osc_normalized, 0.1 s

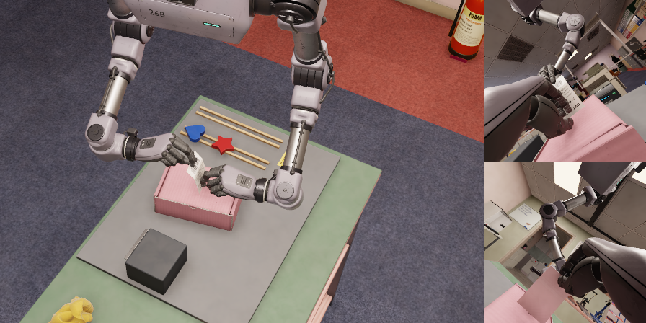R 112 17 186, -1 84 -54, -11 53 84, 0, tips 17 42 122, 21 53 126, 5 51 125, -12 43 55, -28 40 51. L 112 72 105, 0 -74 -68, 0 68 -74, 10, tips 15 -36 123, 22 -61 125, 5 -61 125, -11 -40 66, -27 -37 59. Base. Camera 1208 355 1595, -62 -11 -77, -25 97 6

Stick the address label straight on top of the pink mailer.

[0.000, 0.002, 0.011, 0.000, 0.000, 0.000, 1.00, 0.000, 0.000, 0.000, 0.000, 0.000, 0.000, 0.000, 0.000, 0.000, 0.000, 0.000, 0.000, 0.000, 0.000, 0.000, 0.000, 0.000, 0.000, 0.000, 0.000, 0.000, 0.62, -0.002, 0.008, 0.000, 0.000, 0.000, 0.000, 0.000, 0.000, 0.000, 0.000, 0.000, 0.000, 0.000, 0.000, 0.000, 0.000, 0.000, 0.000]
